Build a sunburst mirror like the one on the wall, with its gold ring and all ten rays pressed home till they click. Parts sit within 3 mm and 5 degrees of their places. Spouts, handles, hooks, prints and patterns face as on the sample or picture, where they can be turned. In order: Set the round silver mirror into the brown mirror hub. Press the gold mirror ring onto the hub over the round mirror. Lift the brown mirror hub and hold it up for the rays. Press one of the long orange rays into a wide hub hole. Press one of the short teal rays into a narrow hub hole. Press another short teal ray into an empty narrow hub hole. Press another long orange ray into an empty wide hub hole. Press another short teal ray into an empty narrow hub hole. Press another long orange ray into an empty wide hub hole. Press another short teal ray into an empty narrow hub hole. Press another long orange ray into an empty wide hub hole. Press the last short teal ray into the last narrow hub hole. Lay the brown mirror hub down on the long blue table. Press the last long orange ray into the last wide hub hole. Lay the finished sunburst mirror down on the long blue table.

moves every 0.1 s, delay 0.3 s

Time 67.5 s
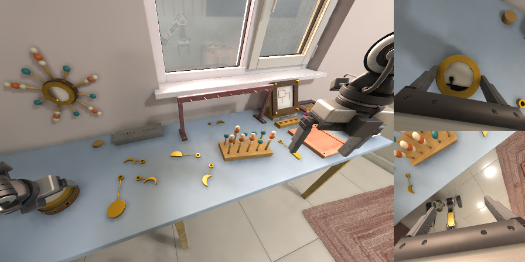C539 R574557307500600500600500492110e608481248 L376606304467584544581501559094e371532218

L501499500497500498500
L500498499493502496500
L500498499489503493500
L501498499486504491500
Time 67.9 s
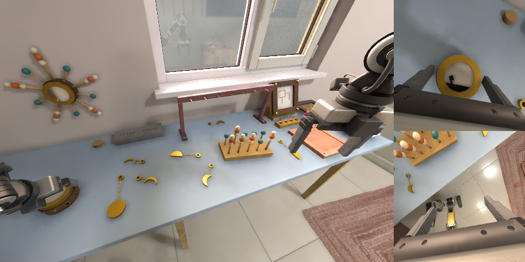C539 R574557307500600500600500492110e609481248 L376607304467584544581501559110e371532218

L501497499485504490500
L501497499484505490500e497500516
L501497498484505490500
L501497499485504490500
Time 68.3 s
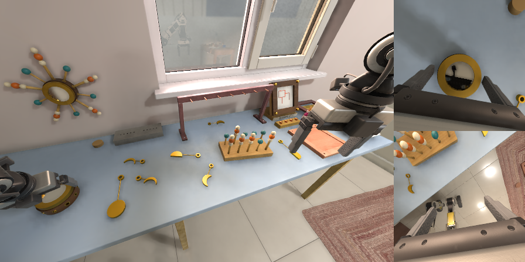C539 R574557307500600500600500492110e609481248 L376606304477592532583502556110e370531221

L501497499486504491500
L501498499489503493500
L501498499493502496500
L500499500497501498500
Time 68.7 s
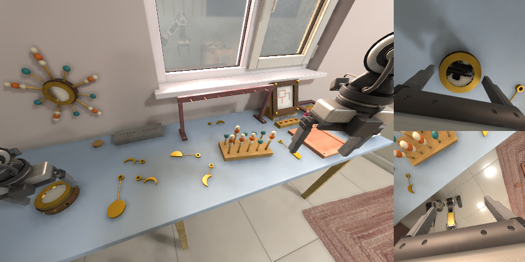C539 R574557307500600500600500492110e609481248 L376605303493599511587501549110e369530229

L500500500
hold
hold
L500507501500500501500
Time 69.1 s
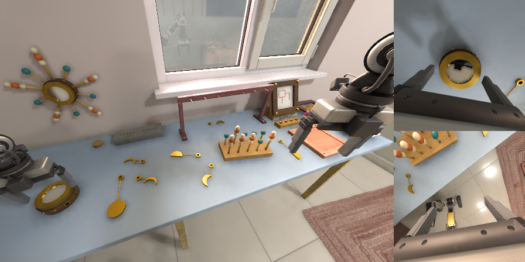C539 R574557307500600500600500492110e609481248 L377604303501600499589500546110e369530234

L501514501
L501518501
L500518500
L500517500
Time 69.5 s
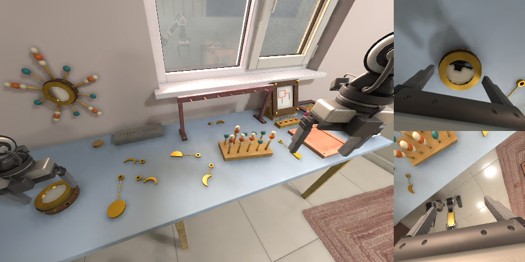C539 R574557307500600500600500492110e609481248 L377606303500600499589500546110e369530235

L500516500
L500510500
hold
hold
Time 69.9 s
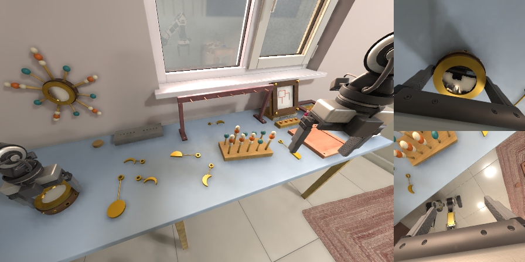C539 R574557307500600500600500492110e609481248 L377613303500600499589500546110e369530238

hold
hold
hold
L500499500
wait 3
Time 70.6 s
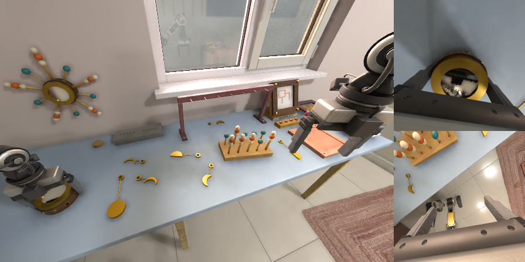C539 R574557307500600500600500492110e609481248 L377615303500600499589500546110e369530239

L501500500500500500460
L501500500500500500460
L500500500500500500460
L500500500500500500490
R499500494500500503500 L500491500501500500490
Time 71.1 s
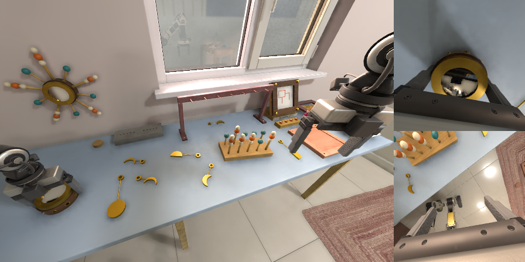C539 R574557307500600500600500492110e609481248 L377615303500600499589500546104e369530239

R496500482501500508500 L500476500500500500490
R495499470501500513500 L506461502501500499500
R494499463501500517500 L518453505501500497500
R494500466501500516500 L523460507501499496500e501502497
R495500476501500511500 L522477506501499496500e500502502
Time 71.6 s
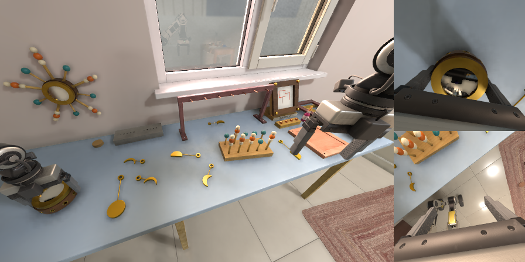C539 R573557304495600501600505492110e612483243 L377611303500600500589500546104e369529236

R496500483500500507500 L520490505501499496500e501503504
R497500484500500507500 L520494505501500495500e500501506
R498499483500501507500e514562490 L520493506501500495500
R497499485500500507500e510582505 L520493505501499496500
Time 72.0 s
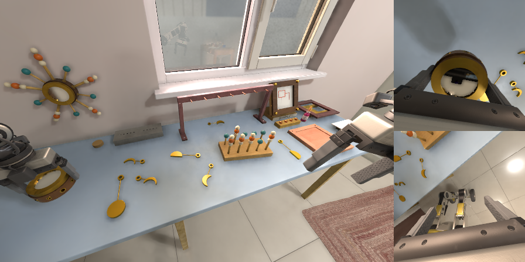C539 R570557291473596503596527492110e623501228 L385595305505600502588495547104e369530235

R495500486500499506500e499595519 L521494506501499496500
R497500485500499506500e489586519 L521495506501499496500
R499500484501500507500e484561509 L521495506501500495500
R499500484500501507500 L521494505501500495500
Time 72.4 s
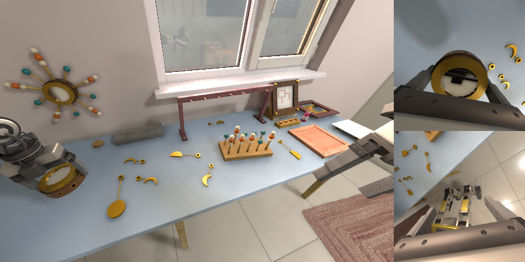C539 R569556284463593504593537492110e629527225 L394593308512599503587489548104e369530237

R497500483500501507500e490526491 L523494505501499495500
R493500479501501511500e486530484 L534492509502499493500
R490501477502503514500e479538482 L547490512503498490500
R487504500502507508500 L554488514503498489500
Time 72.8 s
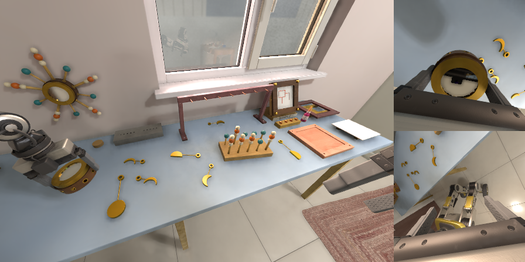C539 R568556277454589505588546493110e623555230 L403591310518598504586482548104e369529240

R485507529501510499500 L554488513502498489500
R488507540500510494500 L546490512502498490500
R493506536500508493500 L537491510502499492500
R496505532500506492500e516460517 L532492508502499493500
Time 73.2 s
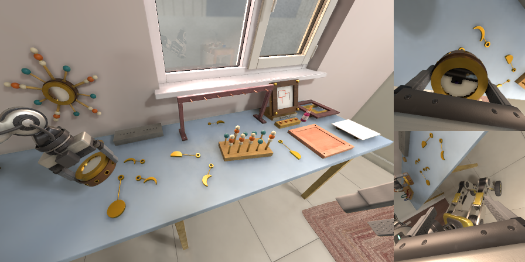C539 R563557272441580510580559490110e617567225 L421588315531595508581470549104e370528248

R497505531500506492500e508473525 L531493508502499493500
R497504532501507492500e499491534 L530493508502499493500
R497504532501506492500 L530492508502499493500
R496504532500506492500 L532492508502499493500
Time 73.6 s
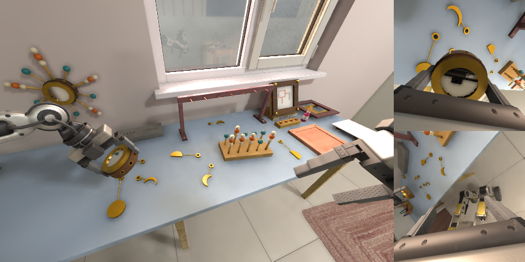C539 R559560287451586515584551480110e624552231 L439584319542590511576458550104e372526257

R495505540500507491500e485501546 L540491510502498492500e511494524
R494507548500509488500e483491549 L549489512502498490500
R494507552500510486500e477491551 L553487514503498489500
R493507553500510486500e472493549 L554488514503498488500
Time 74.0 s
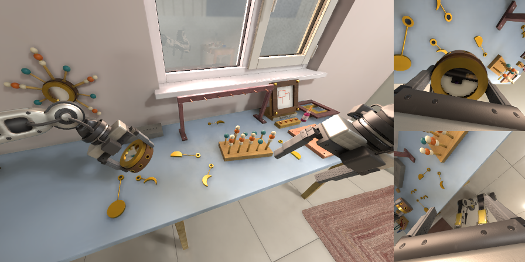C539 R558561300463591519587541472110e621551248 L452581323551585514570449550104e374526264

R492507553500510487500e472486544 L554488514503498488500
R493507553501510487500e473477539 L553487514503498488500
R493507553501510487500e473470535 L545488512503498490500
R494506551500509487500e469470533 L534491509502499493500
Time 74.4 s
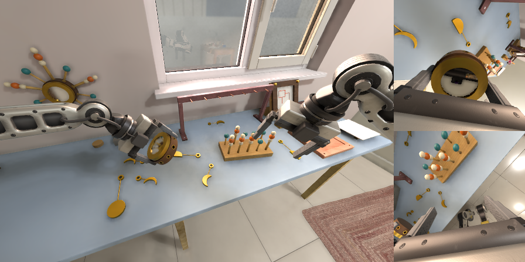C539 R554564322484596522589524460110e611548270 L474577329563576519560438550104e382523278

R495504544500508489500 L519495506501499496500
R496504533501506492500
R498503518501503496500
hold
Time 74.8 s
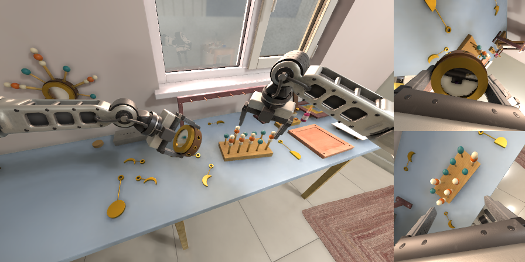C539 R551567344507597523585506448110e598536286 L494573334572565522550428549104e391523289

R500501501
hold
R500500500500500500500
hold
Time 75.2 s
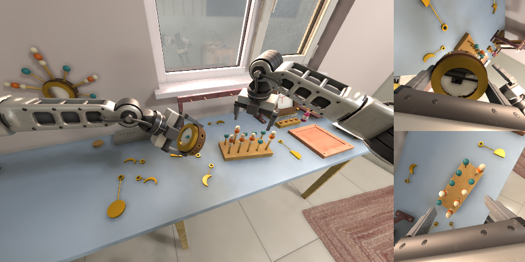C539 R550568353516596522582500443110e590534291 L495572334573564523548428549104e392523290

R496503499499502501460 L500499500503503500500
R486508499497505503460 L500499500509508502500
R476514499494508505460 L500499500517514505500
R468518498492510506466 L500499499524521508500
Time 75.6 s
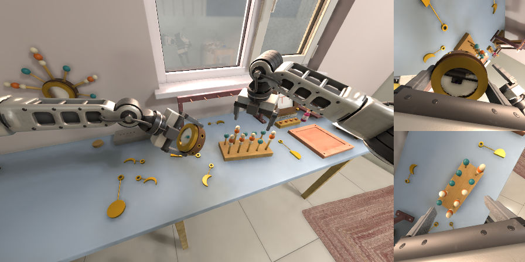C539 R550568354516596522582500443107e590534291 L495572334573564523549427548104e392523290

R469522498493510506500 L500499499526523508500
R478528499495507505500 L499499500522519506500
R488530499497504503500 L499499500514513504500
R495526499 L500499500506506502500
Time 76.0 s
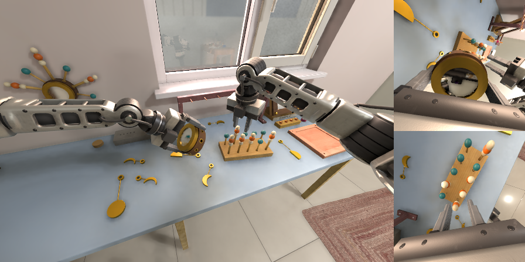C539 R539575353511599512574500433036e583536295 L496572334573564523563424514104e392524290

R498517500
R500508500
hold
hold
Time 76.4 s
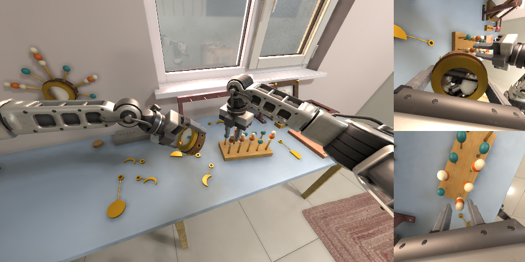C539 R534586353508599507571500429036e578542296 L495572334573564523567427490104e392525290

R500499500500500500464
hold
hold
hold
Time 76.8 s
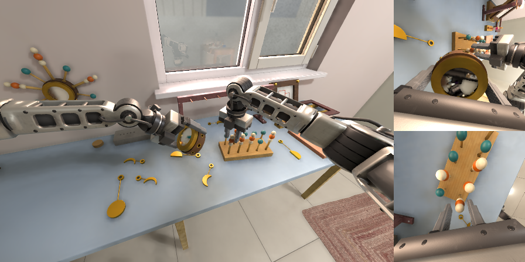C539 R534587353508599507571500429030e578543296 L495572334573564523567427490104e392525290

R500498500
R500488500
R500475500
R499460499499500503500
R498451497498500507500e506468502
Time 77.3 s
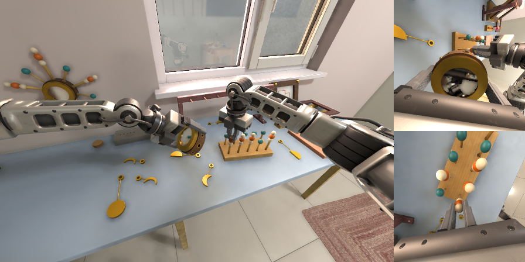C539 R534587353508599507571500429016e578542296 L495572334573564523567427490104e392525290

R498452496496500512500e510468499
R497458495495501516500e508479499
R496463494494501518500e509488497
R495464493494500518500e509486496 Le501499500
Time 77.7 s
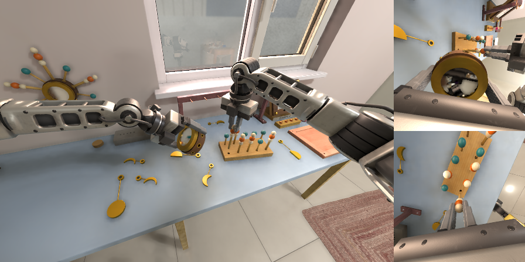C539 R534572352503600506571502429016e579534297 L495572334573564523567427490104e392525290

R494465493494500518500e508486496
R494467493494500519500e505494498 L500499499501500500500
R494468493494500519500e504499498
R493470493494500518500e502500499 L500499500
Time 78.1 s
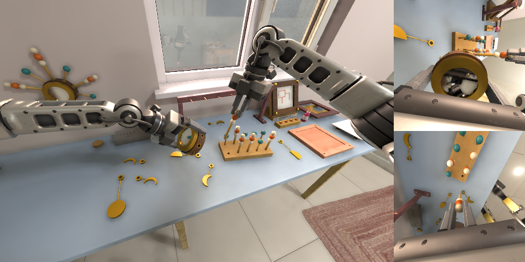C539 R532555350478598498568514428016e583526295 L495572334573564523567427490104e392525290

R488474492495500514500e500498500
R483482492497500509500
R487490495
R495497498499500501500
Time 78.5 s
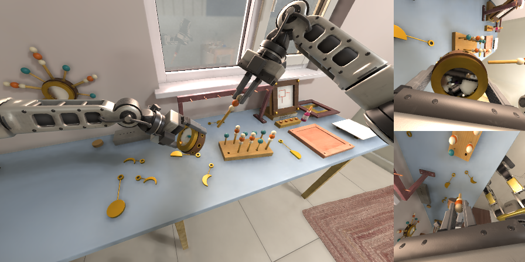C539 R529540347452587490563526426016e585524294 L495572334573564524567427490104e392524290

hold
hold
R494499498
R489499496
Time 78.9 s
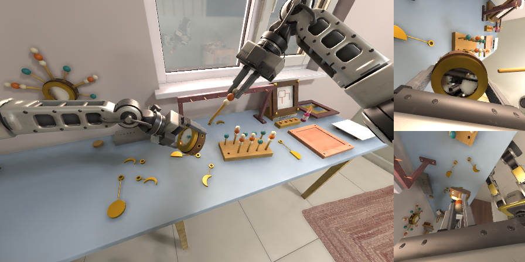C539 R524536345445583487561528426016e584524295 L495573334573564523567427490104e392525290

R489501496
R491505497
R492508498
R492510497
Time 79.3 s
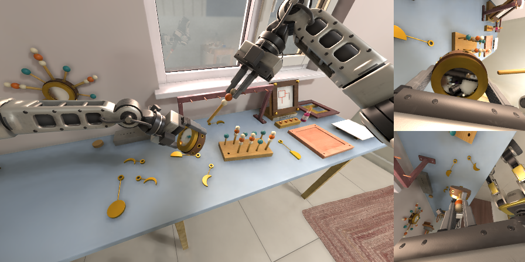C539 R522535344445583487561528426016e583524295 L495573334573564523567427490104e392525290

R492511497
R493510497
R495506498
hold
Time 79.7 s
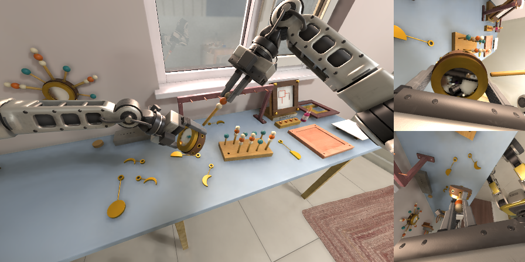C539 R518539343445583487561528426016e583526295 L495573334573564523567427490104e392525290

hold
hold
R497503499
R495507498
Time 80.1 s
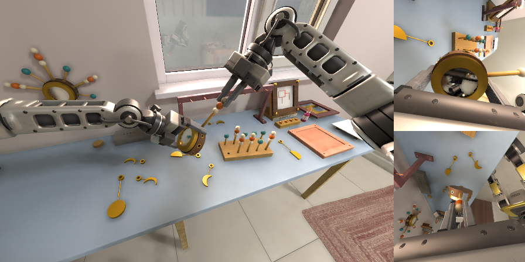C539 R516541342445583487561528426016e583528295 L495573334573564523567427490104e392525290

R495507498 L500498500
R497505499
R498503499 L501498500
hold
hold
